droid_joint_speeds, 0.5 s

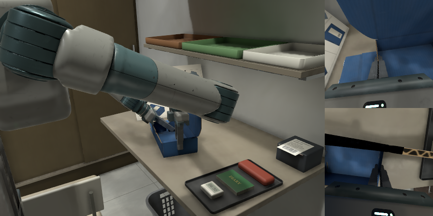R joints 65 6 -91 85 65 -84 96, 544 72 44, 0 0 -100, -27 -96 0, 8. L joints 51 56 -95 107 -1 -40 83, 627 282 20, 72 -20 -67, -27 -96 0, 2. Torso joints 909. Base. Camera 41 -753 581, 43 83 -35, 88 -48 -5

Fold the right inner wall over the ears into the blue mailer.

[-0.02, -0.02, -0.04, -0.09, 0.00, 0.07, -0.04, 1.00, 0.01, -0.01, -0.01, -0.02, 0.02, 0.01, -0.01, 1.00, -0.004, 0.000, 0.000, 0.000]
